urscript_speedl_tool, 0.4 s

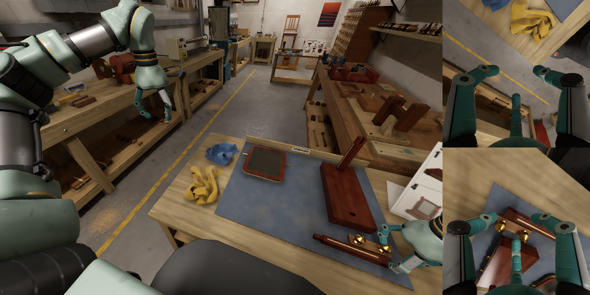R 487 508 134, 0 100 0, -93 0 38, 62, tips 0 -45 147, 32 18 147, -32 18 147. L -206 251 481, 0 100 0, 75 0 -66, 67, tips 0 41 146, 36 -21 147, -36 -21 147. Base. Head 21 40. Camera 603, 0 65 76, 100 0 0

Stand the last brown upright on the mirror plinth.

speedl(in_tool([0.007, -0.014, 0.043, 0.00, 0.00, 0.00]), a=5) # right
rq_move(171) # right
set_thumb([0.000, 0.012, 0.000]) # right
set_index([-0.005, -0.001, 0.000]) # right
set_middle([0.005, -0.001, 0.000]) # right
speedl(in_tool([0.000, 0.000, 0.000, 0.00, 0.00, 0.00]), a=5) # left
rq_move(135) # left
set_thumb([0.000, 0.000, 0.000]) # left
set_index([0.000, 0.000, 0.000]) # left
set_middle([0.000, 0.000, 0.000]) # left
set_base([0.000, 0.000, 0.000])
set_head([0.00, 0.00])
